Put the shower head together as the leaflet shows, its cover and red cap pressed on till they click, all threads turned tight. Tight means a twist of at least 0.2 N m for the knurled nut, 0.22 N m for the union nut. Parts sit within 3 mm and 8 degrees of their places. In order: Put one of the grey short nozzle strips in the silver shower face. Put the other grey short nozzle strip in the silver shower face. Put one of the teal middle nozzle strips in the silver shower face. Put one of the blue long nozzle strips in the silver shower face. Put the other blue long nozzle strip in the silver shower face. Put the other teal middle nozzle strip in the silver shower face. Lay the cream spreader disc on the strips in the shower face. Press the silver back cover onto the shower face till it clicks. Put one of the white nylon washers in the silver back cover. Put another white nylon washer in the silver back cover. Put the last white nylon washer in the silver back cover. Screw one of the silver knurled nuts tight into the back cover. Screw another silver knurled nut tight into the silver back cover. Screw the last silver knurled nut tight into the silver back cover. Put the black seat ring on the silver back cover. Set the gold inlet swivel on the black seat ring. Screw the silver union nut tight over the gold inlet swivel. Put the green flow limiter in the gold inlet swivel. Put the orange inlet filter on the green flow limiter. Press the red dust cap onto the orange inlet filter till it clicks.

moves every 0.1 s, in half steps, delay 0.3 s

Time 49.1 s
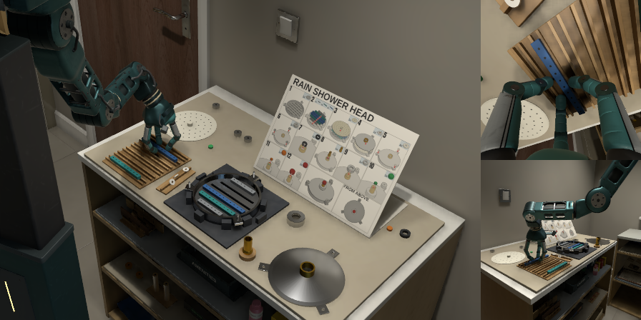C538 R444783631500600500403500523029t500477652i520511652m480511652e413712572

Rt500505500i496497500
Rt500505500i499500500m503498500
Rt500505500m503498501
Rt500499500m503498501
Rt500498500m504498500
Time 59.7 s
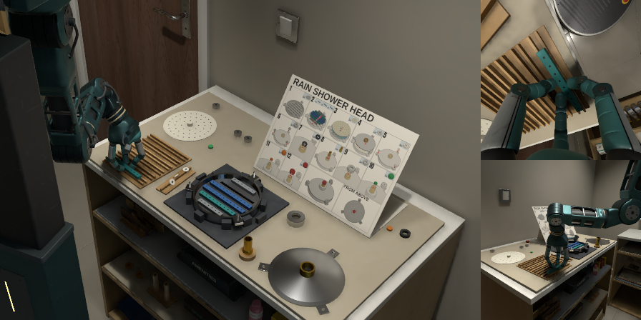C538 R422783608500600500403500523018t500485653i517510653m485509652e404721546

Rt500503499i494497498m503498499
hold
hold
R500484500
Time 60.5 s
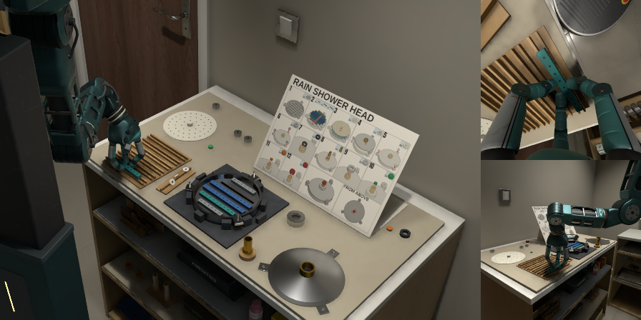C538 R422781608500600500403500523016t500485652i516509653m487508652e404721546

R579464479
R595482474
R598494471497500500500
R600500470
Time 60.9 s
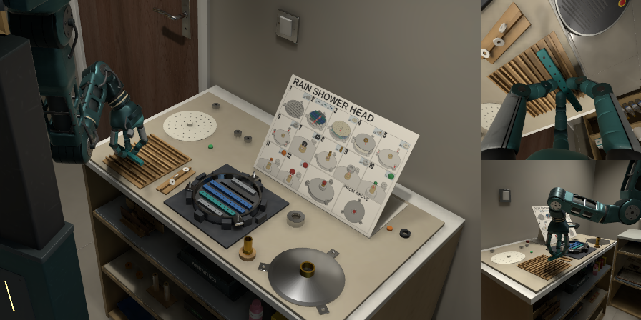C538 R432768605500600500403500523016t500485652i516509653m487508652e405721544

R598500471
R598500471m503500499
R600502473499500498500m503500499
R601502472m503500499
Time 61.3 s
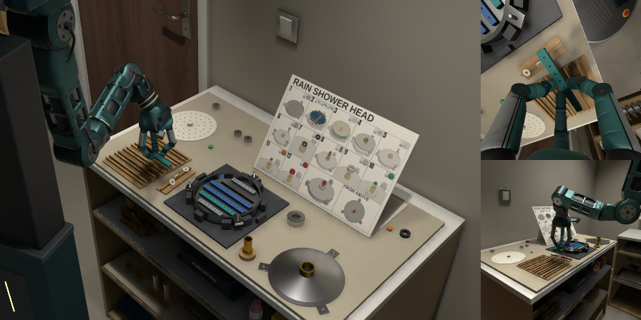C538 R451767599499600499403499523016t500485652i516509653m487508652e409721544

R601500472498500501500m503500499
R598500471m503500499
R598500471499500498500m503500499
R597502473m503500499
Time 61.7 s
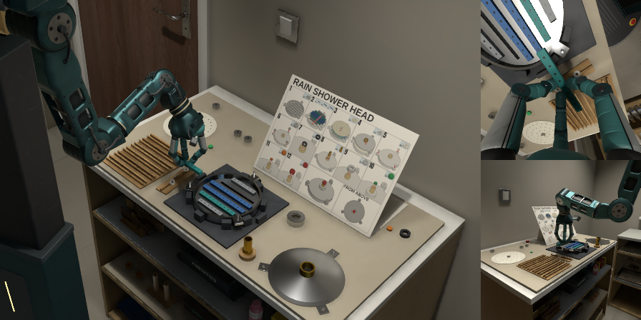C538 R473767592498600498403499523016t500485652i516509653m487508652e417720548

R592508473499500498500m503500499
R576528478m503500499
R552548486m503500499
R525548494m503500499
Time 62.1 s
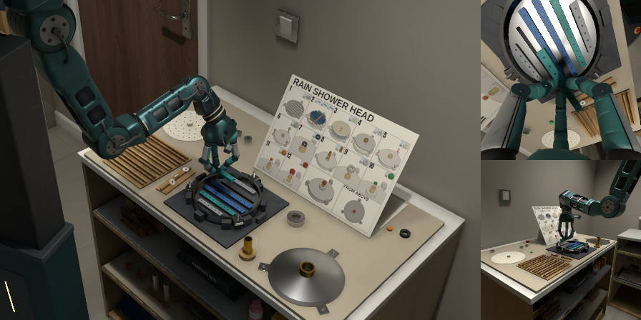C538 R494767586498600497403498523016t500485652i516509653m487508652e429716551

R506538498m503500499
R498520501m503500499
R498506501t500502499m503501499
Rm503501499
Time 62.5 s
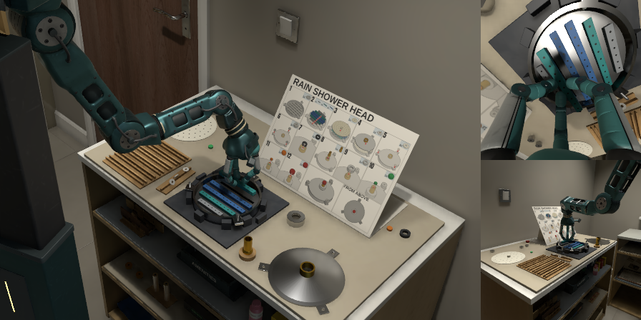C538 R504776583498600497403498523016t500485652i516509653m487508652e433714552

Rm503501499
R500500500m503500499
R500504500498500501500m503500499
R500508500498500504500m503500499
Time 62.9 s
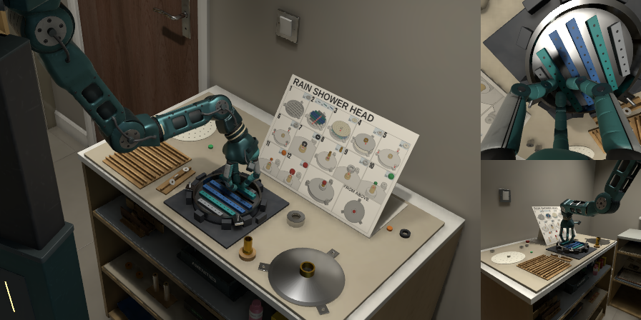C538 R504778583498600497403499523016t500485652i516509653m487508652e433714552

R501510502m503500499
R500512500m503500499
Rm503500499
Rm503500499
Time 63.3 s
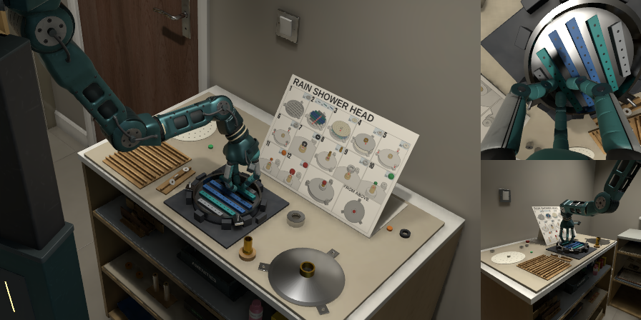C538 R504780583497600496403498523016t500485652i516509653m487508652e434714553

R500500500i494496497m503500499
Rm503500499
Rt500501499i495497498m502500499
Rt500501500i498499500m501500500
Rt500499500i501500500m499500500
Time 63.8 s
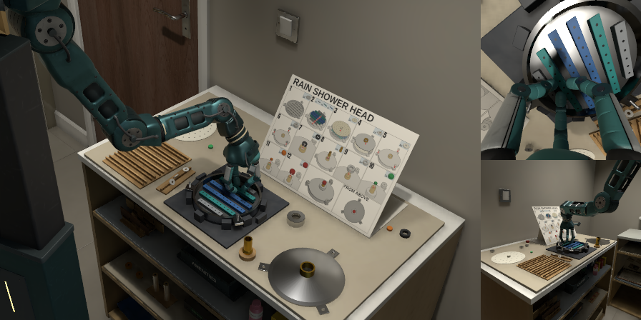C538 R504781583497600496403498523016t500485652i516509653m487508652e435714553

Rt500499500i501501500m499501500
Rt500498500i502501499m498501500
Rt500497500i502501500m497502500
Rt500496500i503502500m496502500
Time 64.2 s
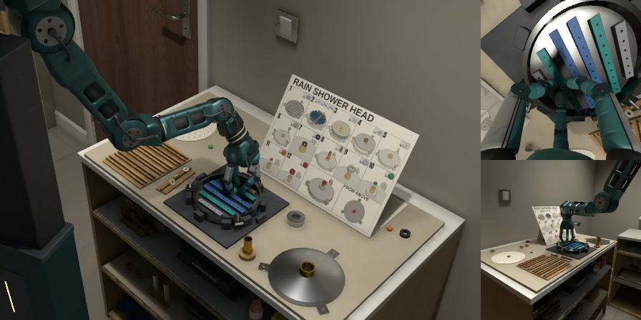C538 R504781583497600496403498523018t500484652i517510653m486508652e435714553

Rt500496500i503502500
Rt500497500i504502500m499501500
Rt500499500
R500498500
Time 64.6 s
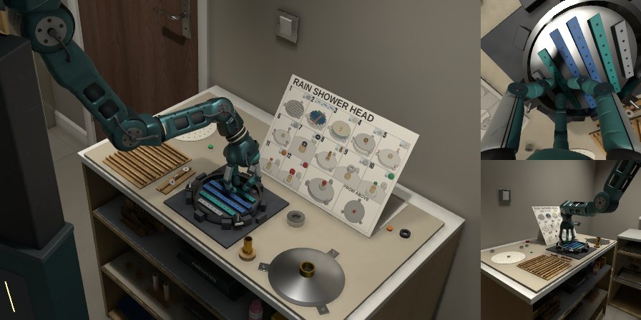C538 R504781583497600496403498523025t500480652i519511652m483510652e435714553

R499490498i503502501
R499478498
R500472500i499500501
R501472502t500499500i497498500
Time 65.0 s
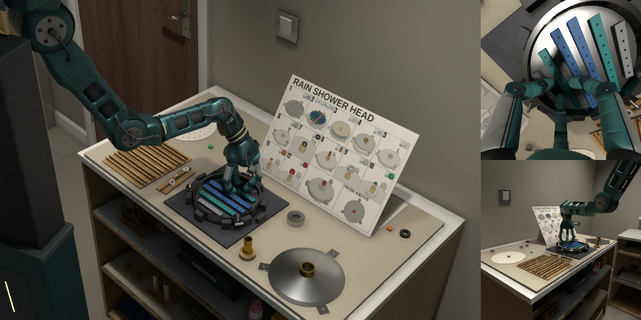C538 R504780583497600496403498523027t500480652i521512652m482510652e434714553

R501482502m499500501
hold
R500500500
hold
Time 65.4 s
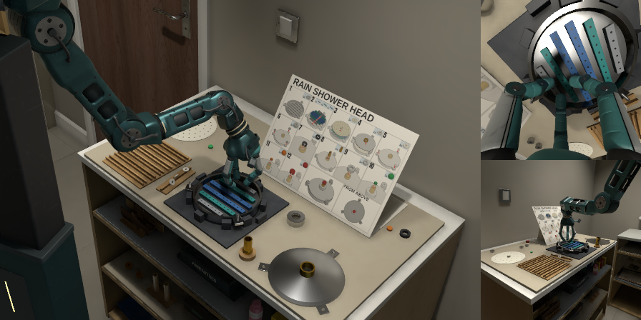C538 R504774583497600496403498523026t500479652i520511653m482510652e434714553

R497500502t500497501i502501500m497502500
R492496516500496500500t500494501i505503500m494503500
R484490535500492500500t500494500
R473482558500488500500
R463476575502484499500
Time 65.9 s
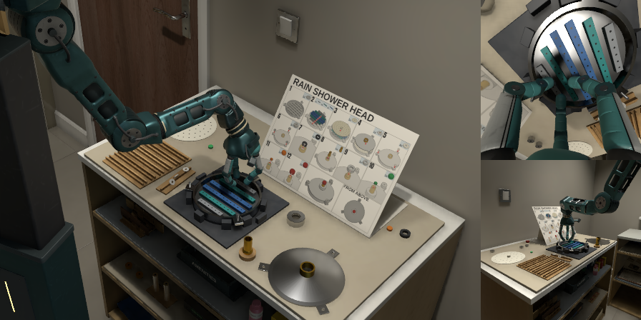C538 R504774584497600496402498522031t500476653i521512653m479512653e434714553

R457472587503480500500
R455472591503478500500
R455472591503478500500
R456472588503480500500
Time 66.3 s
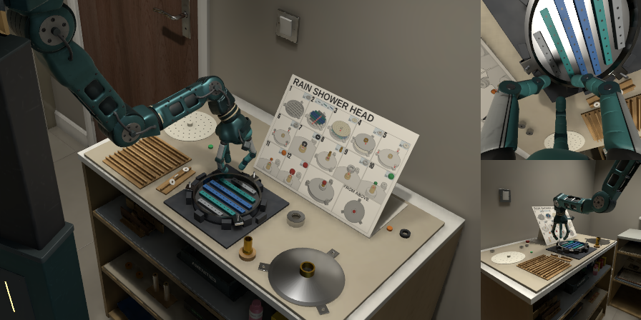C538 R496769600498600497401498510039t500472652i524514653m476514653e432713559

R457472590503480500500
R455472591500478500500
R457472592502478499500
R455472591503480500500
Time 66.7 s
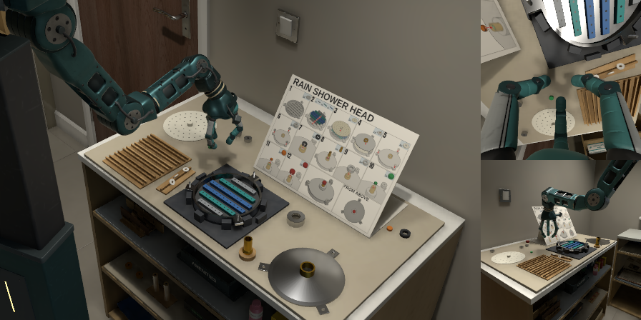C538 R487763620498600498400498494039t500472652i524514653m476514653e430710568

R455472591503480500500
R455472591502478499500
R457472590502478499500
R457470590503480500500
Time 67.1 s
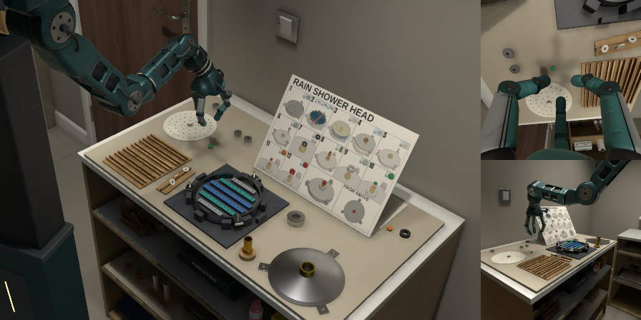C538 R477757640499600498402499478039t500472652i524514653m476514653e429704579

R459472586503480500500
R463476578502482499500
R471482559502486499500
R482486539503492500500
